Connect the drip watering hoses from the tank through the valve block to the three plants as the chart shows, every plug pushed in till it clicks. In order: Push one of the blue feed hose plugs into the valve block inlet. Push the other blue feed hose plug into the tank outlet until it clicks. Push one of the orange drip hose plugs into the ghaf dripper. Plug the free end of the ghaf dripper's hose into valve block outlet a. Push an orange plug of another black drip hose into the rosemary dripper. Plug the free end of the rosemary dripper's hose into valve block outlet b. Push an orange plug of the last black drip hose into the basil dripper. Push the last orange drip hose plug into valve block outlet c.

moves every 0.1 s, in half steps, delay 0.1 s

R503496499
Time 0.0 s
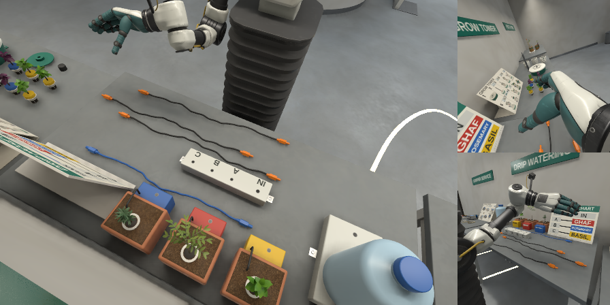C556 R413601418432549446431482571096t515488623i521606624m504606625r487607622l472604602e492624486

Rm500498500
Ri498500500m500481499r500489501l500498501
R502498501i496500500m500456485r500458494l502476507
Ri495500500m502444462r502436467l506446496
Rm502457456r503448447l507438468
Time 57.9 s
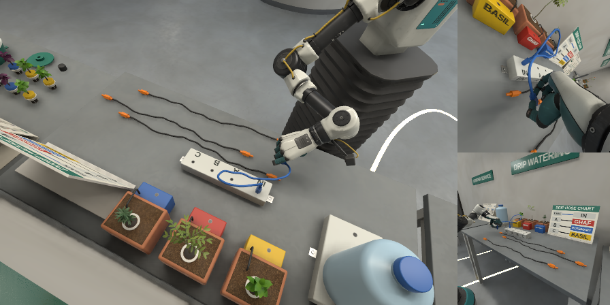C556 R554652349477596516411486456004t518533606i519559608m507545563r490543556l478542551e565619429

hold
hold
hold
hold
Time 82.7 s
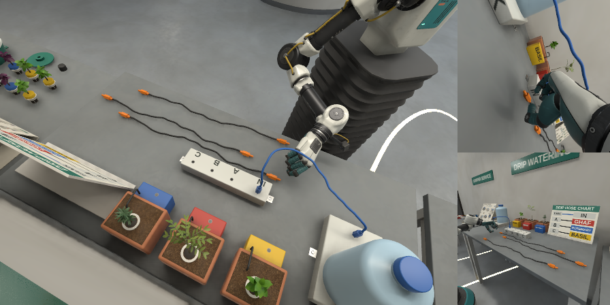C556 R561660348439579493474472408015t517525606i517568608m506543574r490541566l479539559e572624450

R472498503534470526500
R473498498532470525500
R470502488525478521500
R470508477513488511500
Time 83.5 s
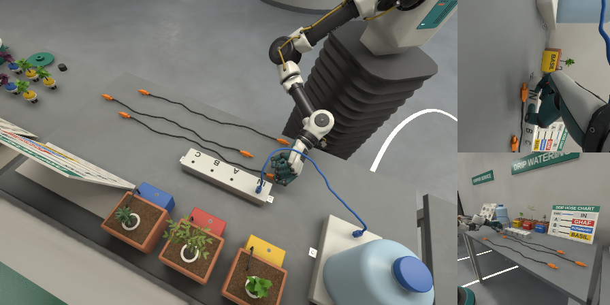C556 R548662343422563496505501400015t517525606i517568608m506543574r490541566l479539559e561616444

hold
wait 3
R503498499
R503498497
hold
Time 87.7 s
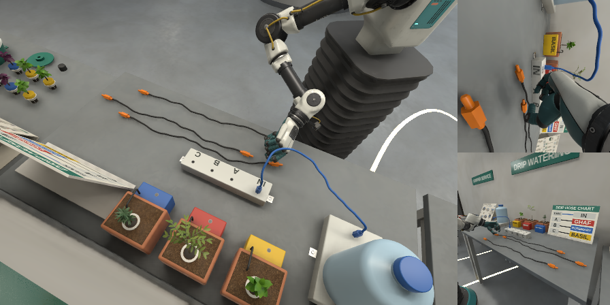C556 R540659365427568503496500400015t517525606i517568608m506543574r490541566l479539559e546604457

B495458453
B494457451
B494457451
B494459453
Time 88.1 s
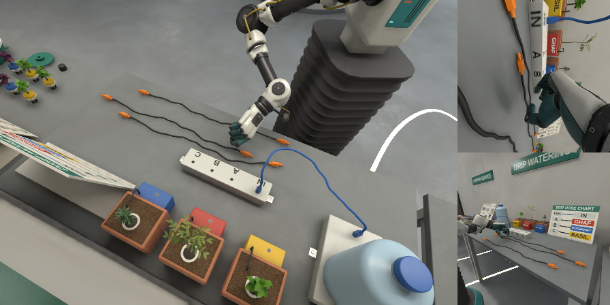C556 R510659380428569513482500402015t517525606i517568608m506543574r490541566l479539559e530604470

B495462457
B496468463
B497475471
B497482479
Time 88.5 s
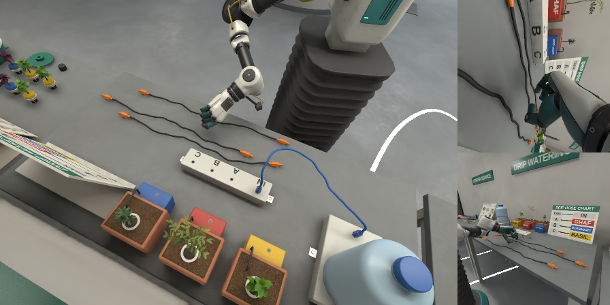C556 R487659397431569522470500405015t517525606i517568608m506543574r490541566l479539559e517604485

B499490489
hold
hold
hold
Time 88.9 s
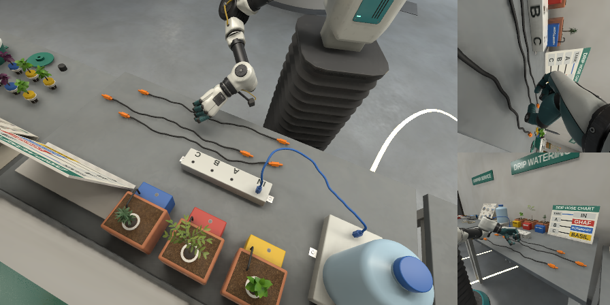C556 R482658401431568524467500405015t517525606i517568608m506543574r490541566l479539559e514605489

hold
hold
hold
hold
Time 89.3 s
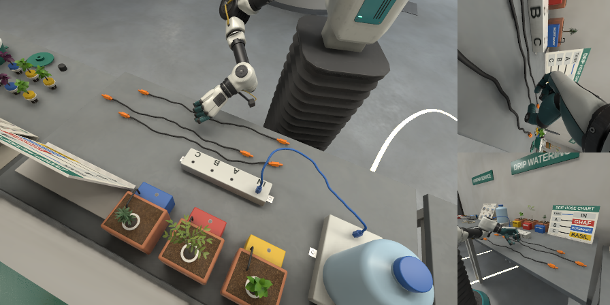C556 R482659401431568524467500405015t517525606i517568608m506543574r490541566l479539559e514604489

hold
R521498486498500487500
R541502471496500473500
R560504459494500460500
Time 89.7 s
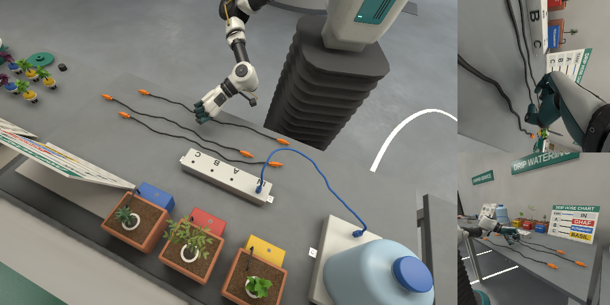C556 R485659399435573523468501405015t517525606i517568608m506543574r490541566l479539559e513604489

R573506452493502451500
R580504449492502449500
R583504445490500446500
R586500444490498446500
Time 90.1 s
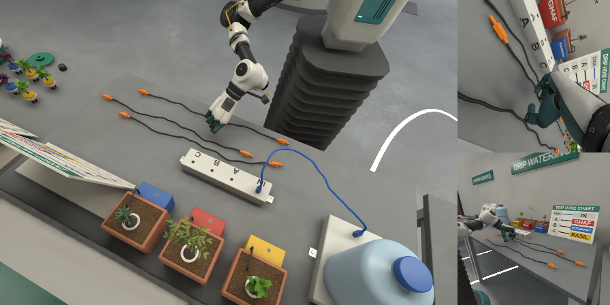C556 R501661390464591519468507406015t517525606i517568608m506543574r490541566l479539559e515609484

R589494441490496446500
R593492440487492449500
R593488440485488451500
R592486444483488455500
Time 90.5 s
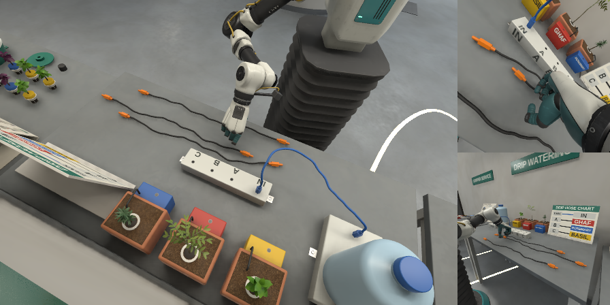C556 R521661378500599511476511403015t517525606i517568608m506543574r490541566l479539559e517615476

R592484444483486455500
R593484442483486455500
R591484442483488456500
R582494449485490461500
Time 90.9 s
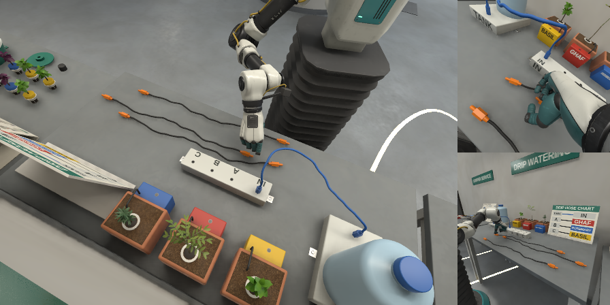C556 R542658366532595502489506401015t517525606i517568608m506543574r490541566l479539559e524622470

R568508459489492469500
R539522477493496483500
R513526492
R502518501
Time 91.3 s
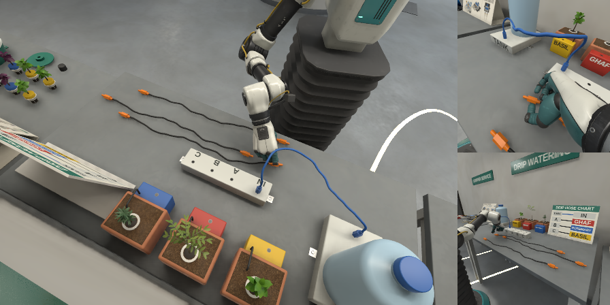C556 R554660358548588497494500400015t517525606i517568608m506543574r490541566l479539559e535630464

hold
hold
hold
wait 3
R502510488t500502500i500498499r500500499
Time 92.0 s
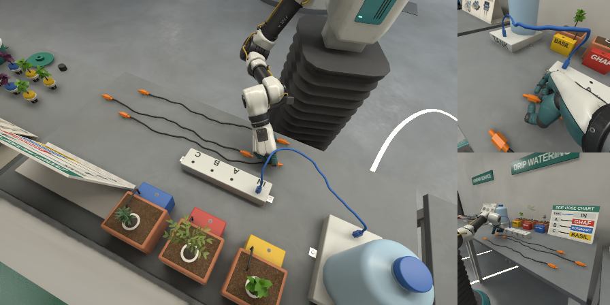C556 R554662359548588497494500400015t517525606i517568608m506543574r490541566l479539559e536630464

R504522476500502500500t500507498i501493497m500500498r500500498l500500498
R503530478t500503499i501497499m500500499r500500499l501500500
R502532486500502500500t500508498i501493498m500500497r500500498l500500498
R502524494t500497502i499503502m500500501r500500501l500500501
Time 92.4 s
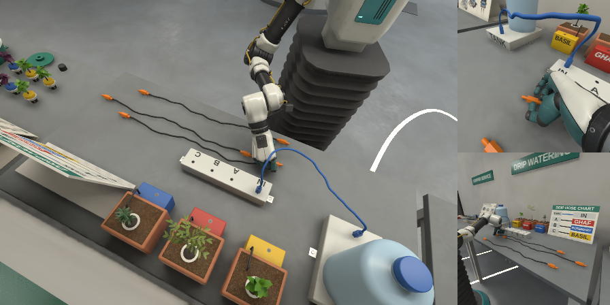C556 R554667355548587497493500400009t517530605i518564606m506543573r490541565l479539559e540632461

R503516499l500500501
Ri499504502
Rt500498500
R502500501m500500502
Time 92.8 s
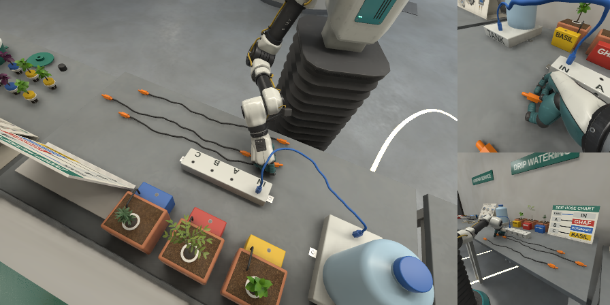C556 R554670354548587496493500400012t517528607i517566608m506543573r490541566l479539559e542633460

R502500501
Rt500505500i501495500
hold
Ri501495500
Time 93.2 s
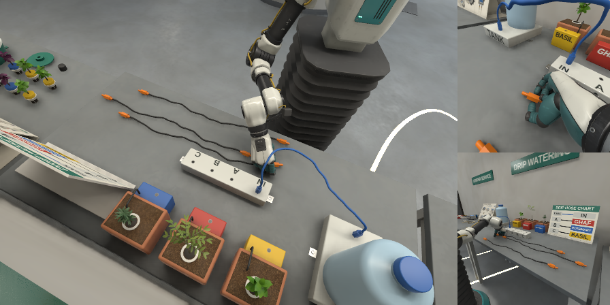C556 R554670355548587496493500400009t517529606i518564608m506543573r490541566l479539559e542633460

Ri500495500
Rt500497499i500499499
Rt501503498i501494497m500501499r500500499l500500499
Rt501510495i502489493m500500497r500500497l500500497
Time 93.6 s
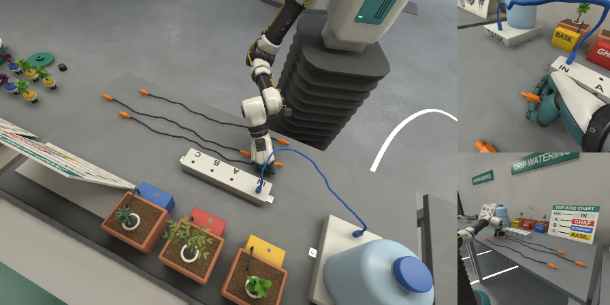C556 R554670354548587496493500400006t517531607i518561609m506543574r490541566l479539559e542633460

Rt502514494i503486492m500500497l501500497
R502496501m500500497r500500497
R502490501t501510496i501491497m500500497r500500497l501501498
R503480499t501507497i499493498m500500497l501500498
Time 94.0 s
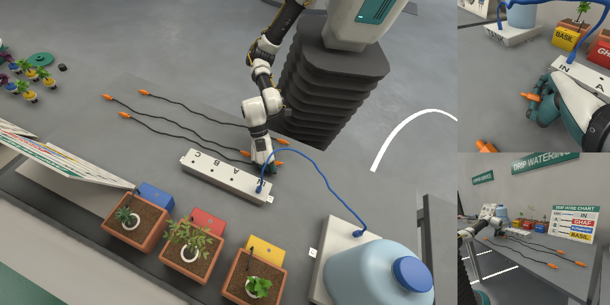C556 R554670355548587497493500400003t518533606i521558606m506543570r490540563l479539556e542633460

R503466499t501505498i499495499m500500497r500500497l500500498
R501454498499500502500m500500497r500500497l500500498
R497444495495494509500m500500497l500500498
R496440492491490516500t500506496m500500497r500501497l500501498
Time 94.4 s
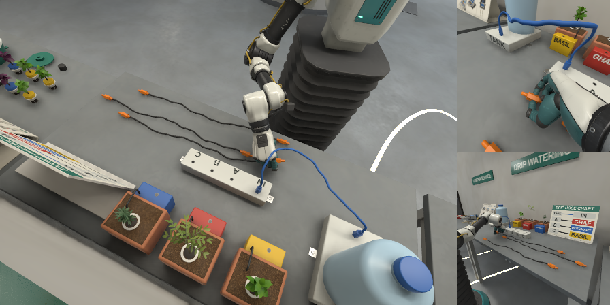C556 R554663354547588496493499400003t518533607i519559608m506543566r490540559l479540554e540632460

R496450492490490518500
R498464493491492514500
R501482496m500501499r499501499l500501499
hold
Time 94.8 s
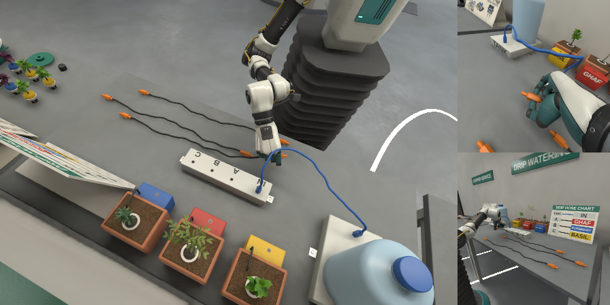C556 R553654353538592493500492400003t518533606i519559608m506543563r491541557l479541552e538632458

hold
Rm500501500r500501499l500501499
hold
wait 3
R501480515493492508500
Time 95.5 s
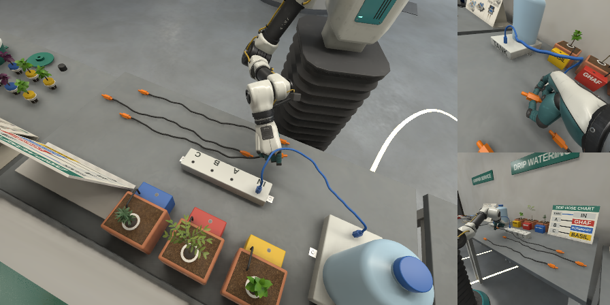C556 R553654353538592493500492400004t518533606i519559608m506545563r490543556l478542551e538632458

R502464532485482518500
R502450545479474527500
R499444548475468530500
R489440532473466531500i501493497
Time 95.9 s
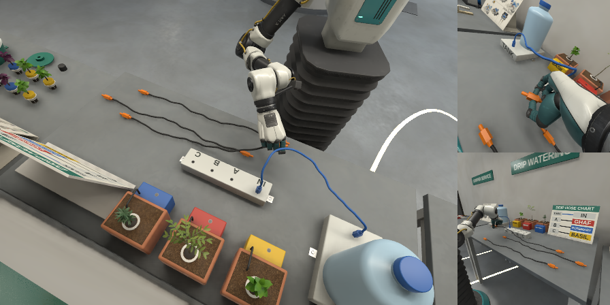C556 R552647360526596486516482403004t518533606i519559608m506545563r490543556l478542551e531628465

R478444510472468533500t501508495i501492496
R472456489472472535500t500509494i501491495
R470466475472476539500t500508495i501492496
R467470466470478539500t500506496i501493497m500500499
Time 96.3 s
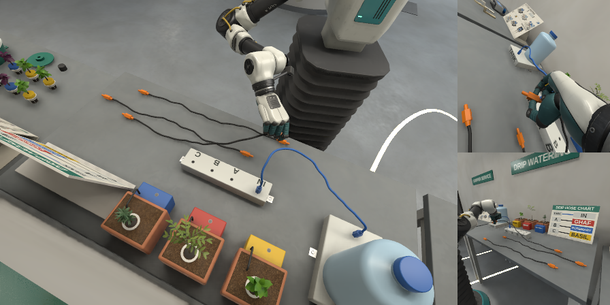C556 R546636361506595470543470415003t518534606i518559607m506545563r490543556l478542551e511611471

R459470457470478539500t500505497i501494498
R454472449470478541500t500506497
R450472441470478541500t500505497
R449478439470478539500i501493497m500500501
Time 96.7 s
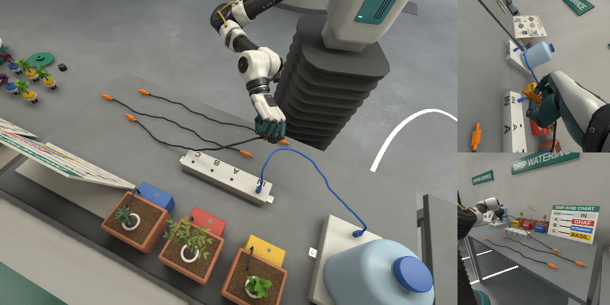C556 R536630350487585449565468431003t518534605i518559608m506545562r490543556l478542551e506606468

R446480434470480539500t500507496i502491495
R446482427473484537500t500508496i502490494
R444484420476488534500t500506497i502492496
R442490413480492529500
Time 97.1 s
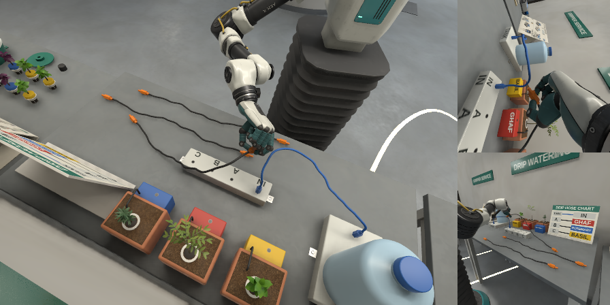C556 R523626335474567431581476446003t518534605i518559608m506545563r490543556l478542551e507609460

R438492406482494528500t500507496i502491495
R441496405483496526500t500509496i501489494
R441498405483496526500t500510495i501488493
R444500408483496526500t501512494i503487492
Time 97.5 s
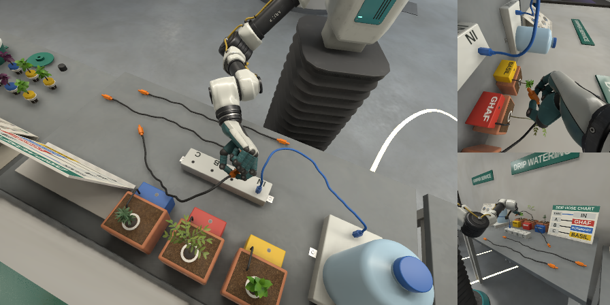C556 R512624317467554422586484452003t518534605i518559608m506545563r490543556l478542551e515616442

R447504413483496526500t501512493i503486491
R456516429486496523500
R470526450489496520500i497487492
R483532475491496516500
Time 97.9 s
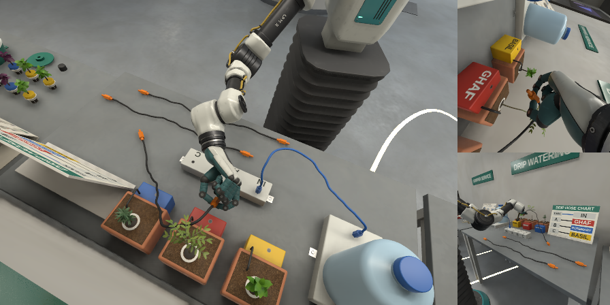C556 R499627297461537415590495457002t518535605i521559608m506545563r490543556l478542551e522615423

R496528494494496511500
R501518504
R503504503499500502500t500508497i502490495m500500499
Rt500503499i501494497r500501499
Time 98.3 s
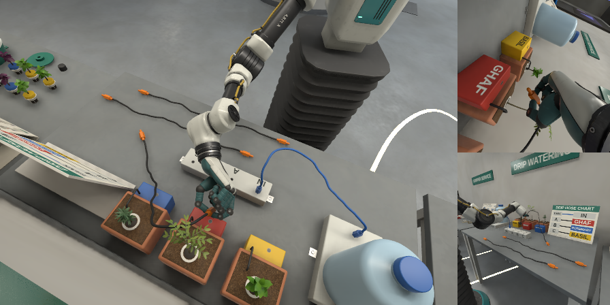C556 R498632295461531413591499459002t519535605i518559608m506545563r490543556l478542551e524615420

hold
Rr500501500
hold
R503494505
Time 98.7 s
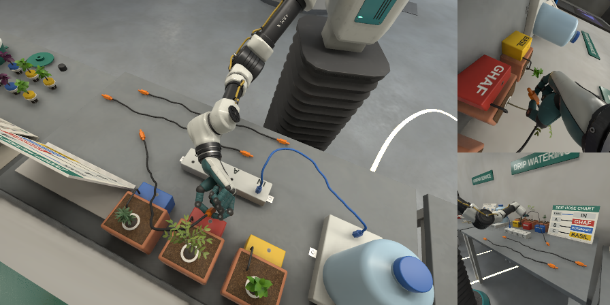C556 R498632294461531413591499458003t519534606i518559608m506545562r490543555l478542551e524615420

R503492505
hold
R503496503
hold
hold
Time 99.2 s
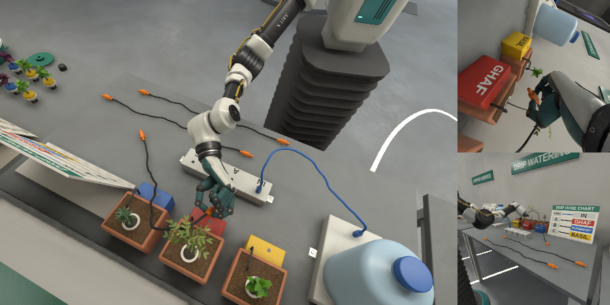C556 R498632295461531413591499458003t519534606i518559608m506545562r490544556l478542551e524615420

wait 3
R503490522508508494500
R504484546518516489500
R504478565523522487500
R498472575526528485500t499505498i502492496m500500501
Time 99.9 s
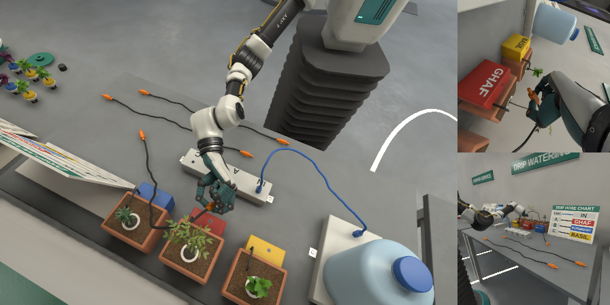C556 R498631299458538418588498453003t519534606i518559608m506545562r490544556l478542551e523617424

R496472583529534482500t499507497i502491495
R496474587530538478500t499508496i502490494
R503484587532540475500t500510495i502488493
R512498584528540471500t501511494i502487492
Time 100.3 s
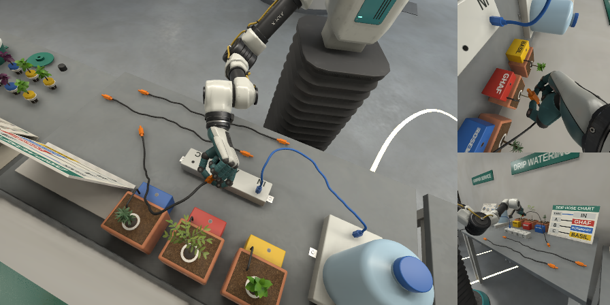C556 R496627317447559439576499434003t518534606i519559608m506545563r490544556l478542551e518617436

R524514575525538468500t502513493i503486491
R536528569525536464500
R546540557521534461500t501512494
R554546547518532458500
